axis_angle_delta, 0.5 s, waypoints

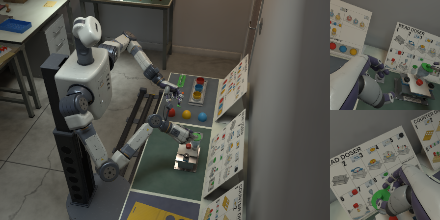R 588 -25 203, 58 58 -57, 72 -70 3, 15, tips 16 25 124, 15 68 126, 6 43 73, -10 40 63, -21 39 59. L 448 200 211, 29 -76 -58, -93 -36 0, 41, tips 15 -19 124, 24 -74 126, 7 -75 125, -10 -40 66, -21 -39 60. Base. Camera 667 -1271 1405, -14 75 -64, 98 19 2

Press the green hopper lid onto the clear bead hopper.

right position: -7.1 -9.1 1.2; rotation: -0.04 0.12 0.99 10.3; gripper: 4.7; thumb: -0.1 -2.1 0.0; index: 0.0 2.2 0.0; middle: 0.0 0.1 0.2; ring: 0.0 0.0 0.3; little: 0.0 0.0 0.0
left position: 0.0 -0.1 0.0; rotation: 0.94 -0.31 0.10 0.1; gripper: 4.1; thumb: 0.0 0.0 0.0; middle: 0.0 0.0 -0.1; ring: 0.0 0.0 0.0; little: 0.0 0.0 0.0
base: 0.0 0.0 0.0
